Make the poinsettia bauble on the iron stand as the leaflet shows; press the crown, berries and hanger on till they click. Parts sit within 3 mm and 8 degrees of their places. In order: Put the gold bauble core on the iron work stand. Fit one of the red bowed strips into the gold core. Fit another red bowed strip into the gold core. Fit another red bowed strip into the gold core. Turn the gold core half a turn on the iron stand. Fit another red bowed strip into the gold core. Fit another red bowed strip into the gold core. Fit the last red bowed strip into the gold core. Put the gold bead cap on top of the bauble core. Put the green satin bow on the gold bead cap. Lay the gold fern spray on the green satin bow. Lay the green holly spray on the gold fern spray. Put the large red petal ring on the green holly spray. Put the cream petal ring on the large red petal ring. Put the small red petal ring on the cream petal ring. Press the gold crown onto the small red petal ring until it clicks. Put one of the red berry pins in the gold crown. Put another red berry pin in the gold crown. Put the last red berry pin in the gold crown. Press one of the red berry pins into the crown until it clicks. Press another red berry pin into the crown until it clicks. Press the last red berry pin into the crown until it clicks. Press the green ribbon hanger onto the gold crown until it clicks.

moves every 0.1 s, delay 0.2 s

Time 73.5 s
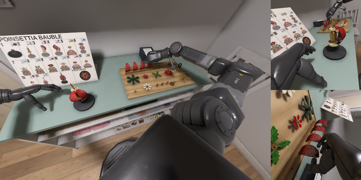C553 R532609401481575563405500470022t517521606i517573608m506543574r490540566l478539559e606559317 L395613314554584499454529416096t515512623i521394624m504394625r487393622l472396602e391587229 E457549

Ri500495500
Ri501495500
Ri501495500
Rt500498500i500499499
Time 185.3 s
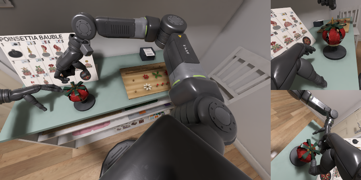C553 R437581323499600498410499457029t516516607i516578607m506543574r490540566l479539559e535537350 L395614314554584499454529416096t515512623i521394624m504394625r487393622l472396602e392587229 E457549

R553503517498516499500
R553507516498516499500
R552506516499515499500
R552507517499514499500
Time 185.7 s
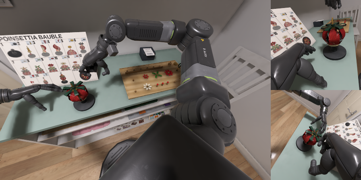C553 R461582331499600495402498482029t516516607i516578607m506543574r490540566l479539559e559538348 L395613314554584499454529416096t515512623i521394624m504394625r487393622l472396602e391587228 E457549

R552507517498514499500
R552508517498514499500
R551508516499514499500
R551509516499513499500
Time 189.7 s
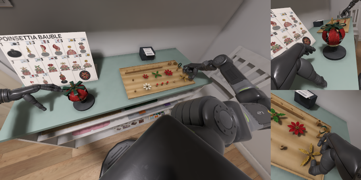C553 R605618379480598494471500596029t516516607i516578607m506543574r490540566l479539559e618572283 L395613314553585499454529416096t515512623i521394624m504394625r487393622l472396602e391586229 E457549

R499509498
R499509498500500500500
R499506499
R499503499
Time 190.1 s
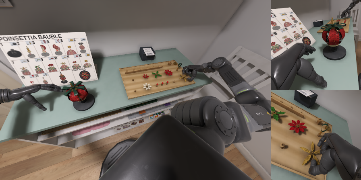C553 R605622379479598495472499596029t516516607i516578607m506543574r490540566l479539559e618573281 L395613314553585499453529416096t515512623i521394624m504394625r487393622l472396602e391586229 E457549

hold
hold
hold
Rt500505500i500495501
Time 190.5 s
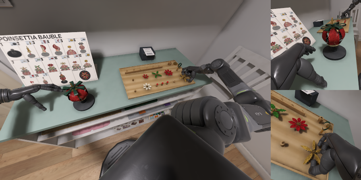C553 R605624378480598495472499596029t516516607i516578607m506543574r490540566l479539559e618574281 L395613314553585499453529416096t515512623i521394624m504394625r487393622l472396602e391586229 E457549

hold
Ri500495500
Rt501503500i501495500
Ri501495500
Ri501495500
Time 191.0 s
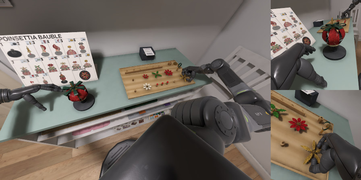C553 R605624378479598495472499596022t516521607i517573608m506543574r490540566l479539559e618574281 L395613314553585499453529416096t515512623i521394624m504394625r487393622l472396602e391586229 E457549

Rt500501500i500495500
Rt500503500i500495500
Rt500504500i500495500
Rt501504500i501495500
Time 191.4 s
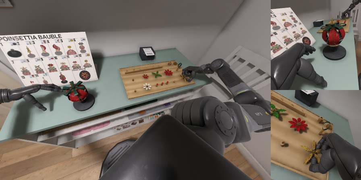C553 R605624378479598495472499596017t517523607i517566608m506543574r490540566l479539559e618574281 L395613314553585499453529416096t515512623i521394624m504394625r487393622l472396602e391586229 E457549

Rt501504500i501495500
Rt501504500i501495500
Rt499500500i500495500
Rt499498499i500494499
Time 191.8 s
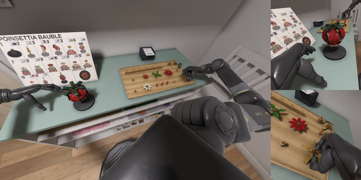C553 R605624378479598495472499596009t518528607i518561608m506543574r490540566l479539559e618574281 L395613314553585499454529416096t515512623i521394624m504394625r487393622l472396602e391586229 E457549

Ri500494499
Ri501494499
R500499499i501494499
Rt500502500i501497498
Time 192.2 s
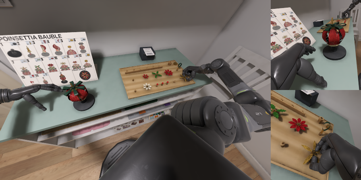C553 R604624379479598495472499596008t518527606i518557609m506543574r490540566l479539559e618574281 L395613314553584499454529416096t515512623i521394624m504394625r487393622l472396602e391586229 E457549

Rt500503499i501497497m500500497r500501498l500500498
Rt500504499r500500497
Ri500496498m500500497l500500497
Rm500500497r500500497
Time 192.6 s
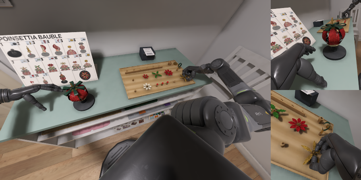C553 R604624379480598495472499596007t518528606i519557609m506544572r490540565l479539558e618574282 L395613314553584499454529416096t515512623i521394624m504394625r487393622l472396602e391586229 E457549

R499499499
hold
Rt499502499i501495498m500500499r499501499l500501499
hold
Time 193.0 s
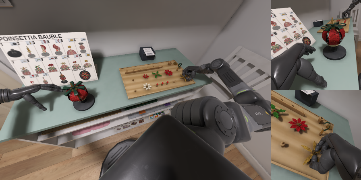C553 R604624379480598495472499596006t518529606i518557609m506544569r490540561l479539556e618574281 L395613314553584499454529416096t515512623i521394624m504394625r487393622l472396602e391586229 E457549

R499499498
hold
R499499498
R498499498
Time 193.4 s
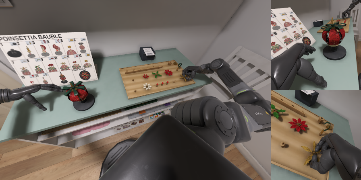C553 R604624379480598495472499596005t518530606i519556609m506544568r490541561l478540555e618574281 L395613314553584499453529416096t515512623i521394624m504394625r487393622l472396602e391586229 E457549

hold
hold
Ri501495498
hold
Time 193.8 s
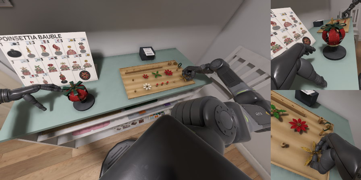C553 R604624378480598495472499596004t518530606i519556609m506544568r490541561l478540555e618573281 L395613314553584499453529416096t515512623i521394624m504394625r487393622l472396602e391586229 E457549

hold
hold
hold
R499498498
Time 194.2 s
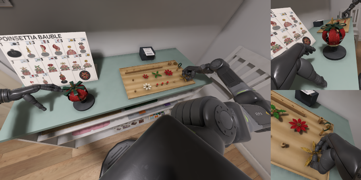C553 R604624378480598495472499596004t518531606i519555609m506544568r490541561l478540555e618573281 L395613314553584499453529416096t515512623i521394624m504394625r487393622l472396602e391586229 E457549

R499497498
R499496498
R499495498
R499494498
R499493498
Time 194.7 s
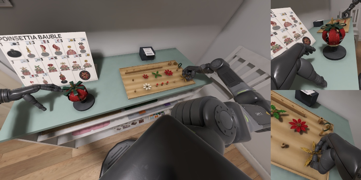C553 R604623378480598495472499596003t518531605i519555609m506544568r490541561l478540555e618573281 L394613314553584499454529416096t515512623i521394624m504394625r487393622l472396602e391586229 E457549

R499492499
R499492499t500502500
R499491500
R499491500
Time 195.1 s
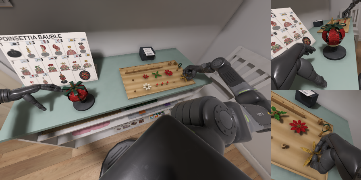C553 R604621378480598495472499596003t518531606i519554609m506544568r490541561l478540555e618573281 L394613314553584499454529416096t515512623i521394624m504394625r487393622l472396602e391586229 E457549

R499491500t500501499
R499492500
R499495499
R499497499
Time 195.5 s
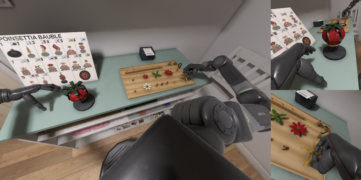C553 R604618378479598495472499596002t518532606i519555609m506544568r490541561l478540555e618571281 L395613314553585499454529416096t515512623i521394624m504394625r487393622l472396602e391586229 E457549

hold
hold
R495497498500499500500e499504501
R488495496500498500500
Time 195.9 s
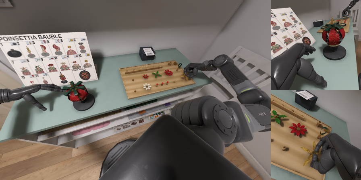C553 R604617378479598495472499596003t518532606i519555609m506544568r490541561l478540555e618571281 L395613314553585499454529416096t515512623i521394624m504394625r487393622l472396602e391586229 E457549

R476490492500497500500
R465487488499496500500
R455485485499495500500
R450484483499494500500
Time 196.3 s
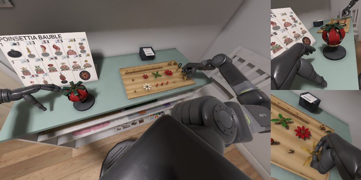C553 R597615376480598494469499595003t518532606i519555609m506544568r490541561l478540555e618572280 L394613314553585499453529416096t515512623i521394624m504394625r487393622l472396602e390586229 E457549

R447483483499494500500e501495500
R446483483499494500500e501496502
R446484483499495500500e500496507
R447485482499495500500
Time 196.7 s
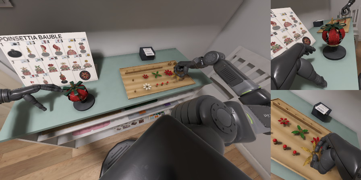C553 R576609369481598491461501592003t518532606i519555609m506544568r490541561l478540555e619568278 L395613314554584499453529416096t515512623i521394624m504394625r487393622l472396602e391586229 E457549

R447485482499495500500
R446484482499495500500e498493520
R446485482499495500500e496495525
R446485483500495501500e494494528
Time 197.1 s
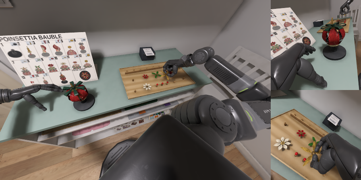C553 R555603362482598489455502589003t518532606i519555609m506544568r490541561l478540555e619565282 L395613315553585499453529416096t515512623i521394624m504394625r487393622l472396602e391586229 E457549

R447485483499495501500e492491533
R447486482499495500500e489490538
R446486481499495500500e485489543
R446486481500495500500e480487546
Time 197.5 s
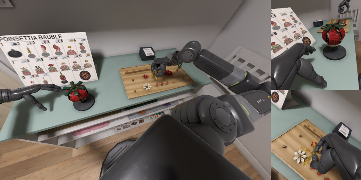C553 R533597355483598486449503586002t518532606i519555609m506544568r490541561l478540555e617563294 L395613315553585499453529416096t515512623i521394624m504394625r487393622l472396602e391587229 E457549

R446486482500495500500e475484548
R446486482499495500500e469483550
R446487482499495500500
R446487481500495500500
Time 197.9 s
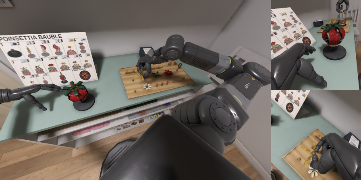C553 R510592348484598485443504582002t518532606i519555609m506544568r490541561l478540555e609557312 L395613314553585499454529416096t515512623i521394624m504394625r487393622l472396602e391587229 E457549

R446487481500495500500
R446488481499495500500
R446488481499495500500e445478535 Le500499500
R447488481499495500500e443477529
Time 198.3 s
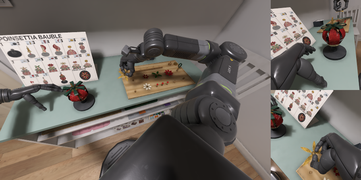C553 R491587342486598483438505578002t518532606i519555609m506544568r490541561l478540555e592549332 L395613314553584499454529416096t515512623i521394624m504394625r487393622l472396602e391586229 E457549

R447489481500495501500e441479524
R447491481500495501500
R446491481500495500500
R446492481499495500500
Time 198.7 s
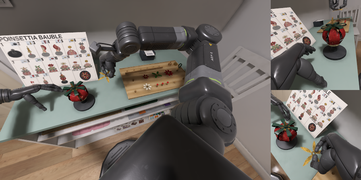C553 R466583333488597481431506573002t518532606i519555609m506544568r490541561l478540555e568541345 L395613314553585499453529416096t515512623i521394624m504394625r487393622l472396602e391586229 E457549

R445494481499494500500e440488504
R447496482500494500500
R454499484500494500500
R463502487500495500500
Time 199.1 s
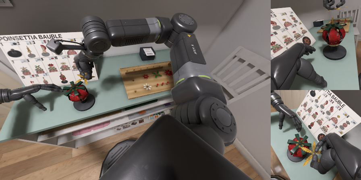C553 R443580326491597478426508567002t518532606i519555609m506544568r490541561l478540555e543535349 L395613314554584499454529416096t515512623i521394624m504394625r487393622l472396602e391586228 E457549

R478506492500497501500
R491509496
hold
R502502500
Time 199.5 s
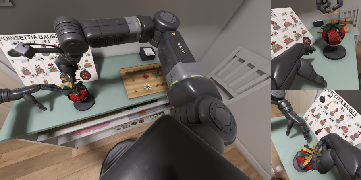C553 R430582321492597478422508562002t518532606i519555609m506544568r490541561l478540555e527535348 L395613314554584499454529416096t515512623i521394624m504394625r487393622l472396602e392586228 E457549

hold
hold
hold
hold
hold
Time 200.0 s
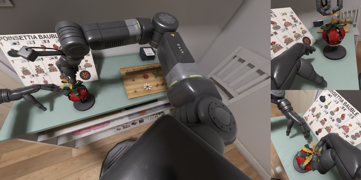C553 R430583321492597478422507562002t518532606i519555609m506544568r490541561l478540555e527536348 L395613314554584499454529416096t515512623i521394624m504394625r487393622l472396602e391587228 E457549

R502499499
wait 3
R500500500
R500501500
hold
R501501499
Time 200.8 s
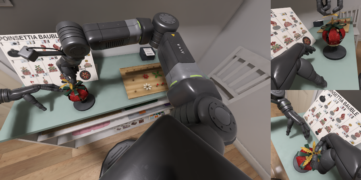C553 R430584322491597478422507562002t518532606i519555609m506544568r490541561l478540555e527536349 L395613314554584499454529416096t515512623i521394624m504394625r487393622l472396602e391586228 E457549

R501502499
R501504499
R501507499
R501509499
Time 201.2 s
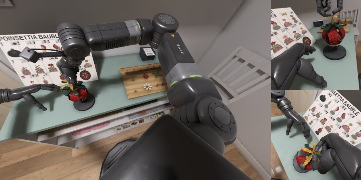C553 R430585322492597478422507562002t518532606i519555609m506544568r490541561l478540555e527536349 L395613314554584499454529416096t515512623i521394624m504394625r487393622l472396602e391586228 E457549

R501511500e499502500
R501511500e499502500
R500508499e500504501
R501505499
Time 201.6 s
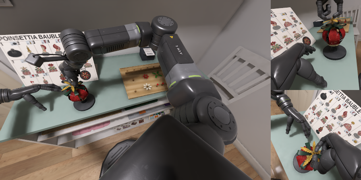C553 R430589322492597478422507562002t518532606i519555609m506544568r490541561l478540555e527538349 L395613314554584499454529416096t515512623i521394624m504394625r487393622l472396602e391586228 E457549

R500501499
hold
hold
hold
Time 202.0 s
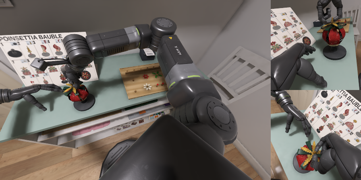C553 R430592322492597478422507562002t518532606i519555609m506544568r490541561l478540555e527539349 L395613314554584499454529416096t515512623i521394624m504394625r487393622l472396602e391586228 E457549

Ri500498499
Rt501500500i500499500
Rt500499500i500501500
Rt500498500i500502500
Rt500497500i500503500
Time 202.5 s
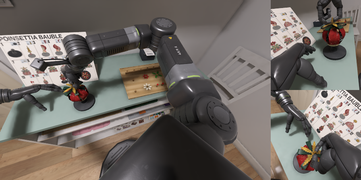C553 R430592322492597478422507562003t518531606i519555610m506544568r490541561l478540555e526539349 L395613314554584499454529416096t515512623i521394624m504394625r487393622l472396602e391587228 E457549

Rt500496500i500504500
Rt499492500i499514498m500500502r500500502l500500501
Rt498488501i497520497m500500504l500499503
Rt497487506i498518499m500500504
